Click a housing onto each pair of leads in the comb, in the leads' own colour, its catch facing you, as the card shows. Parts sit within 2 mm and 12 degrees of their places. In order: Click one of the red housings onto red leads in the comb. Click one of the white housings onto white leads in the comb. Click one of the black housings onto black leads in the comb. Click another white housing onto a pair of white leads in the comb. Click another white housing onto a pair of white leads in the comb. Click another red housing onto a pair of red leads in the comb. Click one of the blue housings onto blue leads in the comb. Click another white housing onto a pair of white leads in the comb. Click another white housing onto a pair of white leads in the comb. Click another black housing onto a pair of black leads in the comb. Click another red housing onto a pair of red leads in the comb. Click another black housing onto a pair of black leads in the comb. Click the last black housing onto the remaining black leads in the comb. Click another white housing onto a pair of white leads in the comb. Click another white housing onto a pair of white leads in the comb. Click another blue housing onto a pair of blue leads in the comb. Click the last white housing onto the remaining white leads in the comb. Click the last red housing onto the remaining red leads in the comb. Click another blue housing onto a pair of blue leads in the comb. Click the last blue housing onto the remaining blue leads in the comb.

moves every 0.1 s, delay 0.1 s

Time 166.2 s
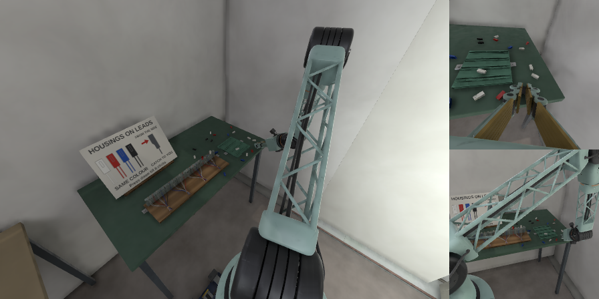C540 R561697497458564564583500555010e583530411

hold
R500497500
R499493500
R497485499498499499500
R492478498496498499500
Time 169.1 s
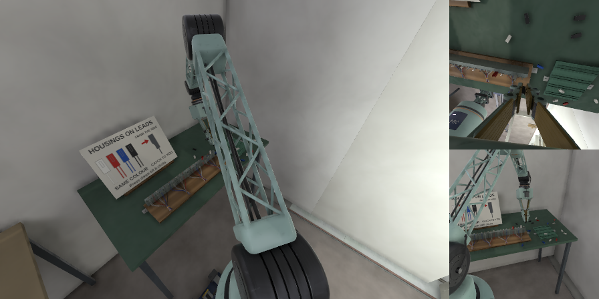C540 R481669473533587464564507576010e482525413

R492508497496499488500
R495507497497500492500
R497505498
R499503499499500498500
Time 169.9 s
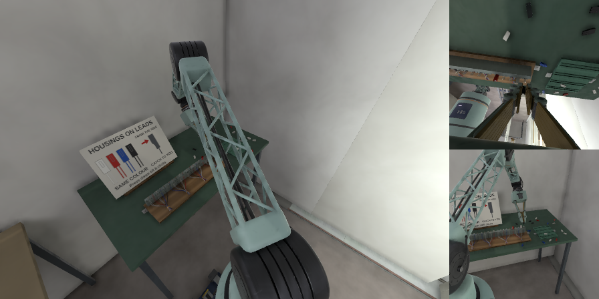C540 R477673472550576458564500577010e471540417

R500508500502498500500
R500510500
R500508500502499500500
R501507500501500500500
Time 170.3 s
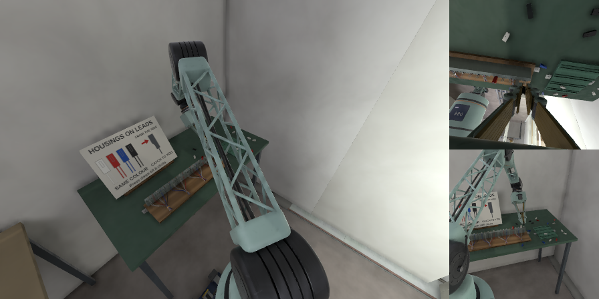C540 R477676471550577460563499578010e470540417

R500505500
R500504500
R500501500
hold
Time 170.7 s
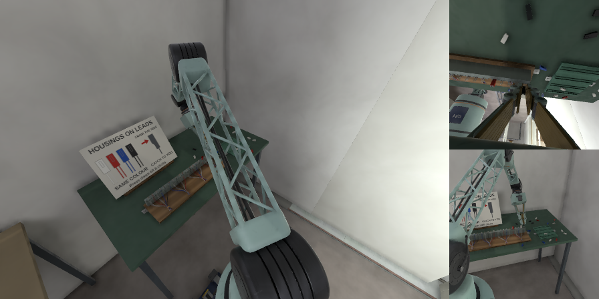C540 R478678471551577461563498578010e470541417

hold
R500505500
R500510500
R500514500
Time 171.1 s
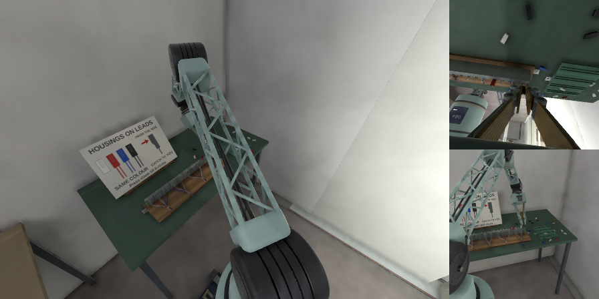C540 R478678472550577461563498578010e470541417

R500513500
R500511500
hold
hold
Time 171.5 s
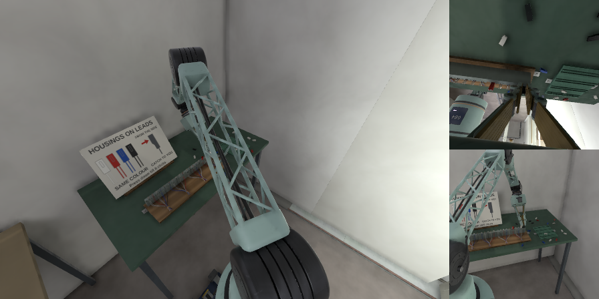C540 R477681472551576460563498578010e469545419

R500502499
R500499499
R500498500
hold
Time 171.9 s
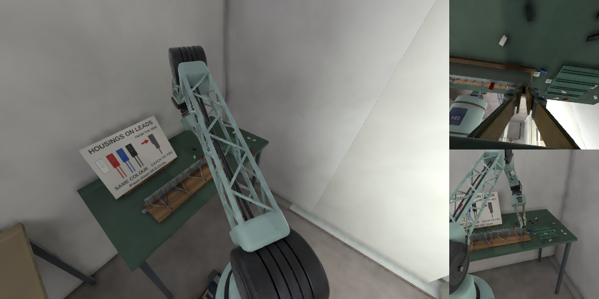C540 R478681471551577461563498578010e469543418

hold
R500498500500500499510
R500498500500500499504
hold
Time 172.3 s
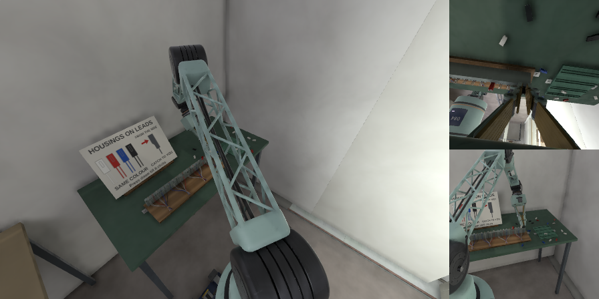C540 R478681471550577461563498578010e470543418

hold
R500499499
R500496499
R500492500
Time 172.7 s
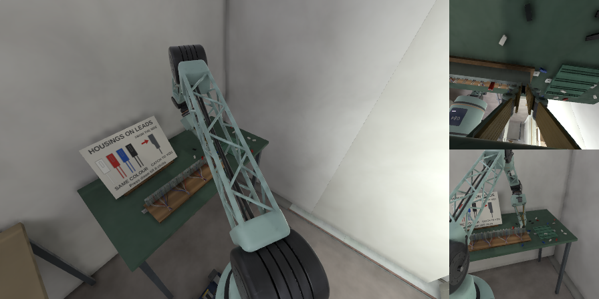C540 R478681471551577461563497578014e469543418

R499488500
R504486503501501501500
R512484510502502502500
R524485519503504506505
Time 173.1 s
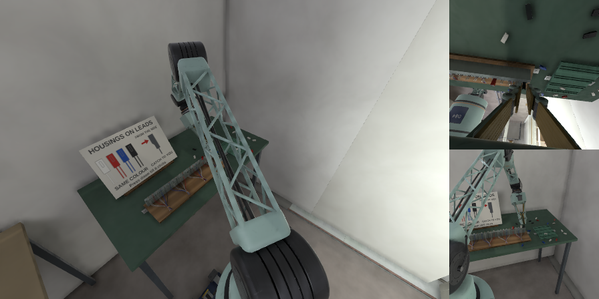C540 R478676472550577462563497578014e470540417

R534489528505505512500
R540492531507505519500
R540495529509504525500
R536497526511503529500
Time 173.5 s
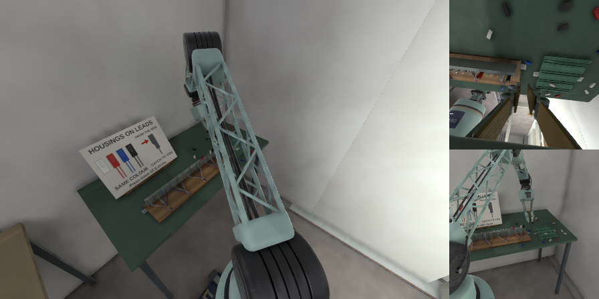C540 R490672482536586464568502574019e486532418

R534498524513502530500
R533499523515502529500
R534499523517503528500
R537501524519503527500
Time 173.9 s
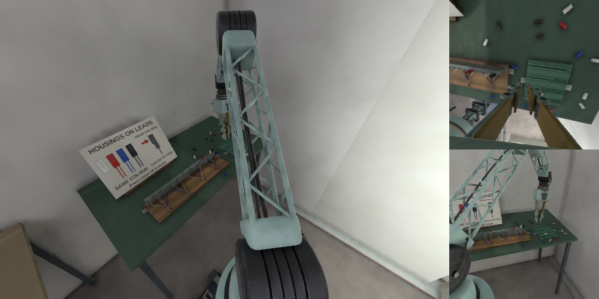C540 R504671492500597477566517573019e513519416

R540503525520504525500
R541505526520504522500
R542508527520504519500
R542511528520504518500
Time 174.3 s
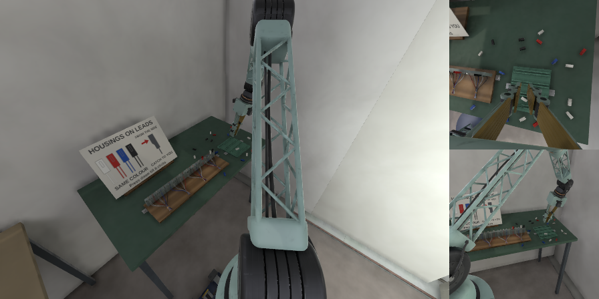C540 R519672501468595502563520575019e538513413

R541513527520504516500
R540515526520505515500
R538517524520505514500
R537521524521505513500
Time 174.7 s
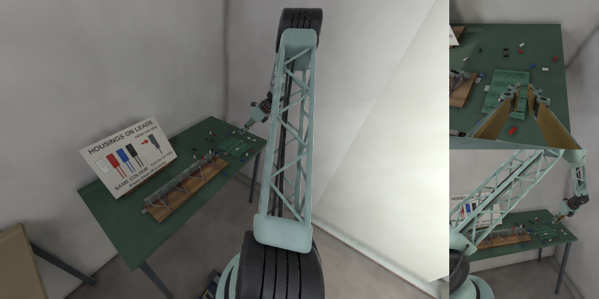C540 R536677512449582526562514577019e560520414

R533523521521506511500
R526524516519506509500
R518521510515506506500
R510517506510504504500
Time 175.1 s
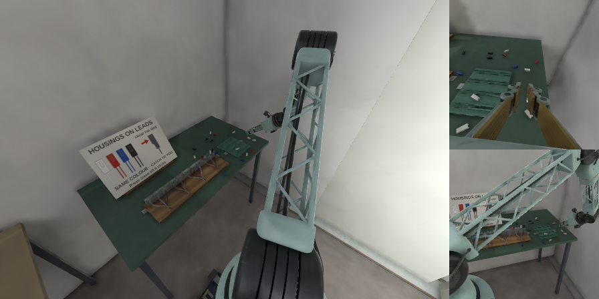C540 R548685520440564548565505576019e576534416

R503512503
hold
R500502500501501500500
hold
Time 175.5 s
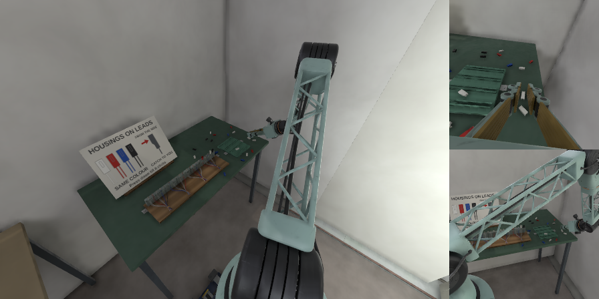C540 R551691522439558555567501574019e580541418

hold
R500506500
R500512500
R500515500
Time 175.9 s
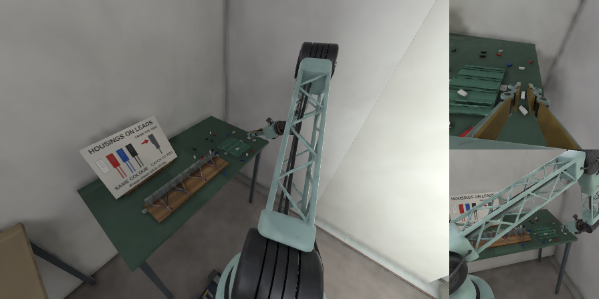C540 R551691522440557555568500574019e580542418

R500512500
R501508500
R500506500
R500503500
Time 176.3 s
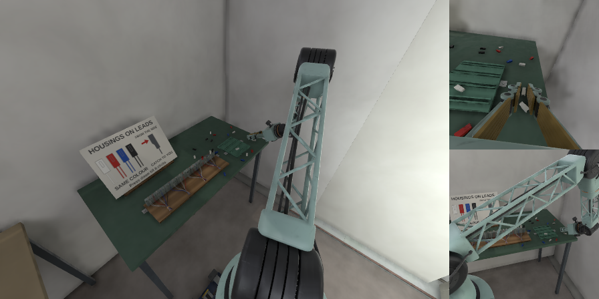C540 R551696522440557555568500574019e581546420

R500501500500500500481
R500501500
hold
hold
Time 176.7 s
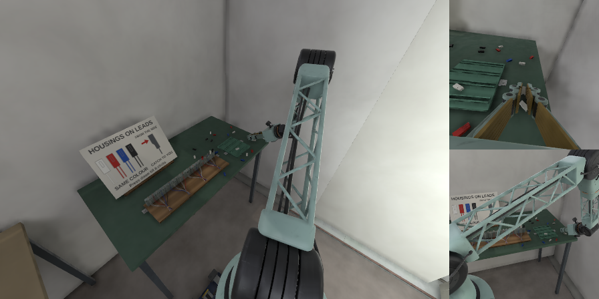C540 R551697522440557555568500574010e581547420

R500500500
R500497500
R500493500
R497485498499500499500
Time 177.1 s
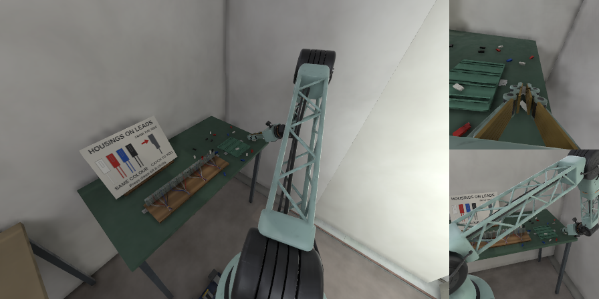C540 R551697522440557555568500574010e581546420

R492478494496499498500
R481472487489497496500
R472469481483496494500
R465472477479496491500
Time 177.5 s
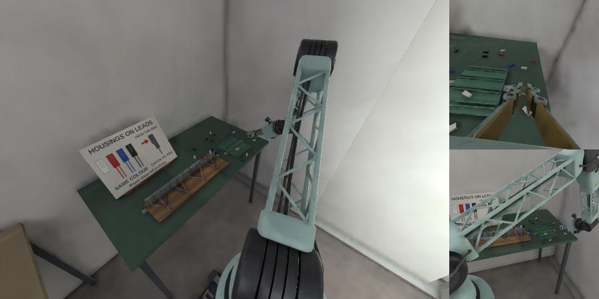C540 R548689519440561552567503574010e577537417

R463475474478496489500
R461480472479496488500
R458482470480496487500
R456484469480497486500
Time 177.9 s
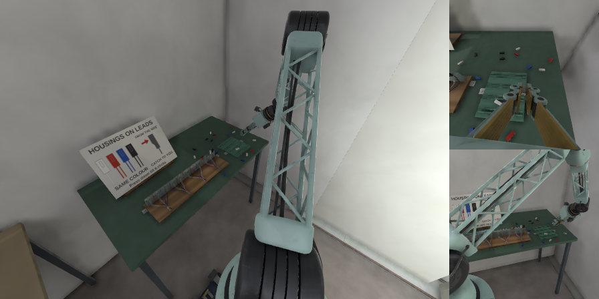C540 R533678509447579531565514574010e560518413

R455486469479497485500
R455488468479497484500
R456490469480497483500
R457492470480497481500
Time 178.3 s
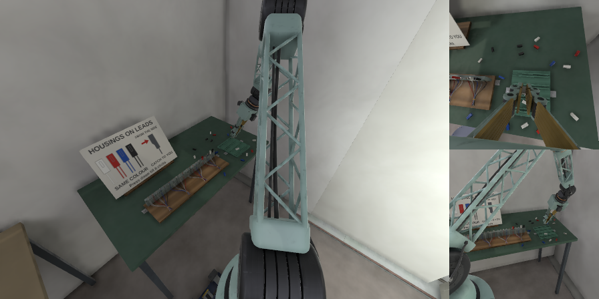C540 R516672496463593507566521572010e539508409

R458494471480497478500
R459497471481496475500
R459499471483496473500
R460500472485496472500
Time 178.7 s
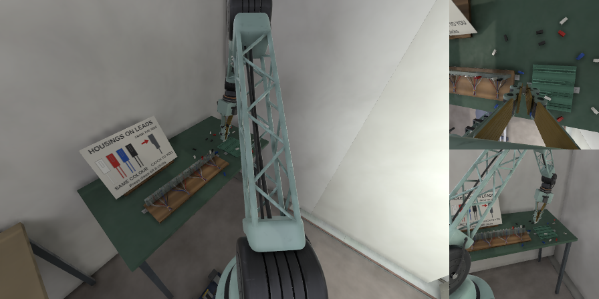C540 R499669484490598482570520569010e515509410

R458500469488496471500
R456501466490495472500
R457502466492494477500
R462503469493494484500
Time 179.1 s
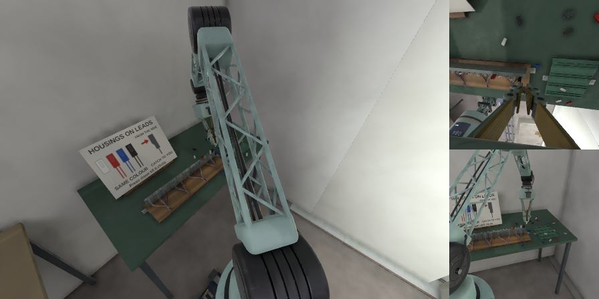C540 R482669471526591467571505570010e486518411

R470504474494495491500
R476506479496496496500
R485507486497497499500
R491506492
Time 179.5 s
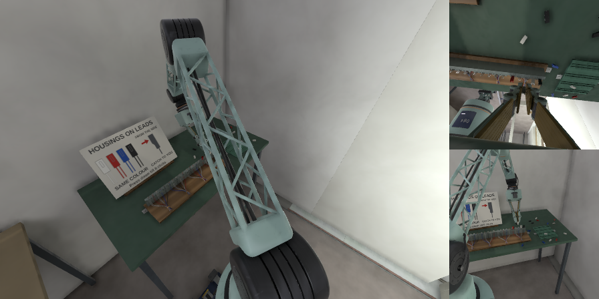C540 R469671460544583464565499576010e468525408

R496505497
hold
hold
hold
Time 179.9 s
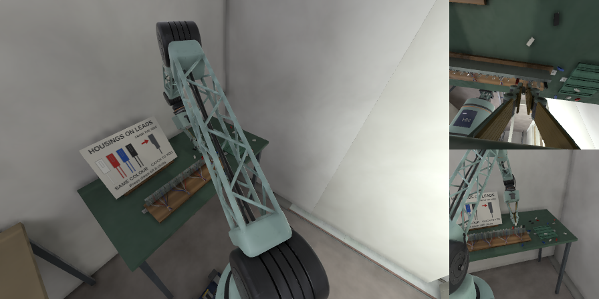C540 R467673458544582463564500577010e466526408

R500503499500499500500
R500507499501499499500
R500510500
R500509500
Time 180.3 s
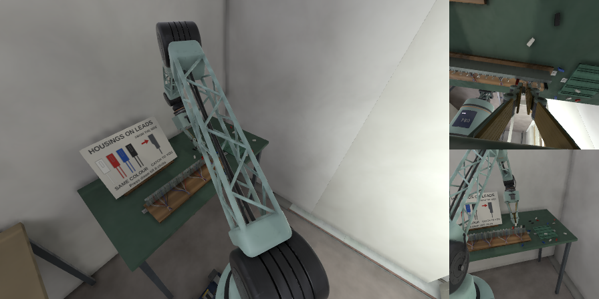C540 R467674458544582464564500577010e466526408

R500507500
R500505500
hold
hold
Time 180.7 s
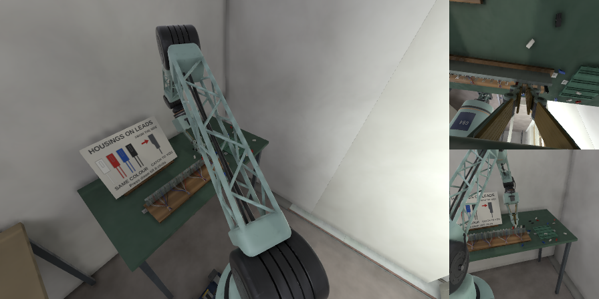C540 R467677458545582464564499577010e465528409

hold
R500505500
R500510500
R500514500
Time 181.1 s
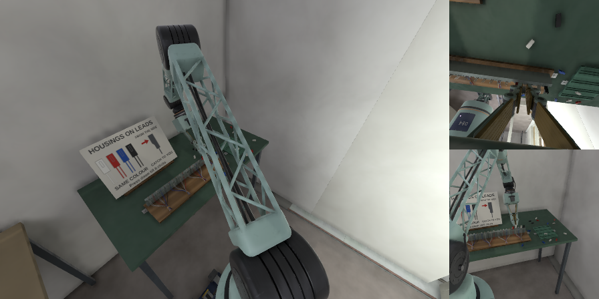C540 R467678458545582465564499577010e465528409

R500514500
hold
R500509499
hold
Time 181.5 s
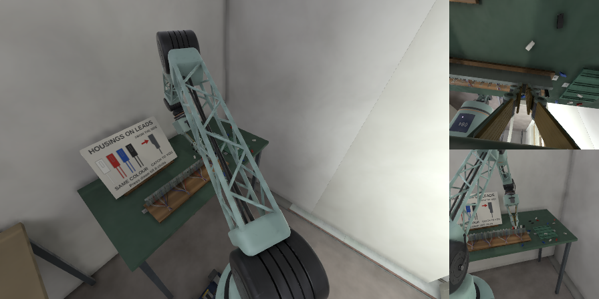C540 R466681458546581463564499577010e464532410

hold
R501503499
R501499499
R501498499
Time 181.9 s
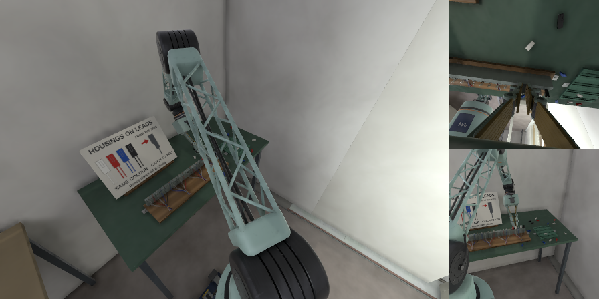C540 R466681458546581464564499577010e464531410

hold
hold
R500499500499500499510
R500499500499500499504
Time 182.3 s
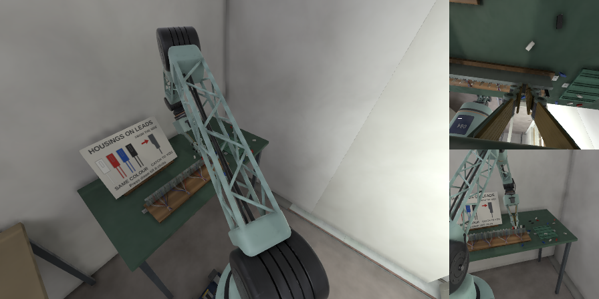C540 R467680458544583465564499577010e465530409

hold
hold
R500498499500500500500
R500495499
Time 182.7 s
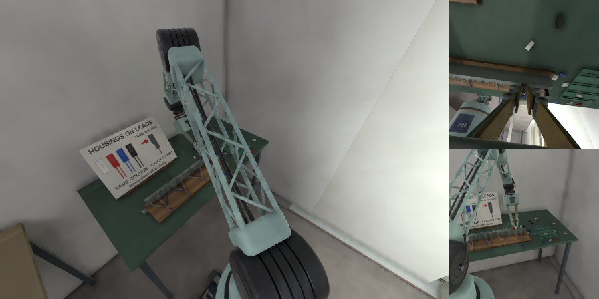C540 R467680458545582464564499577014e465530410

R500491500
R499488500
R500486505502501501500
R501483514506502503500
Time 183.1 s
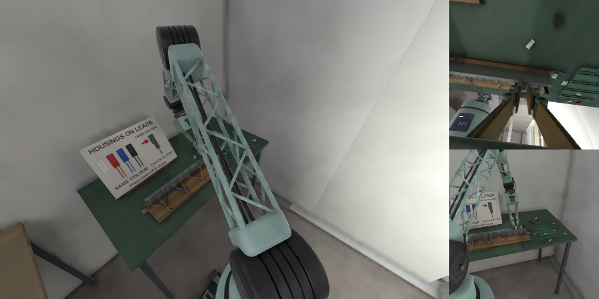C540 R467677458545582465563499577014e465528409

R502484524511504506505
R503487532516507511500
R504491537519509515500
R506494541521510517500
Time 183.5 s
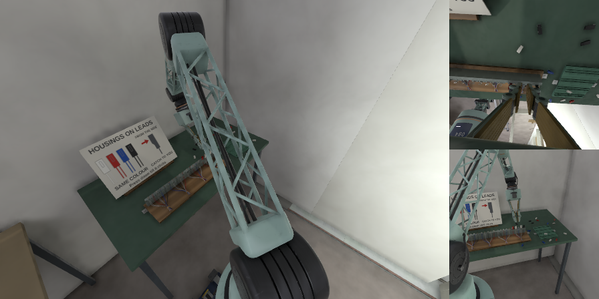C540 R467671467536590474568493573016e472519406

R505497543522511518500
R505499544522512519500
R506500545522512519500
R506502546523513518500
